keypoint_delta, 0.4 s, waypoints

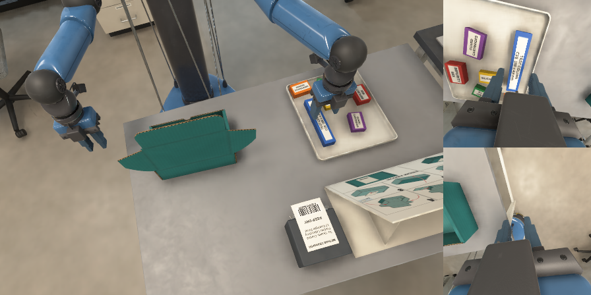R -420 693 352, 3 99 -14, -98 0 -21, 28. L 221 721 440, 0 100 0, -97 0 -26, 50. Base. Camera 805, -9 90 42, 100 10 0

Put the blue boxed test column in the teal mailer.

R500500500 L500565502499500502500500500 B500500500
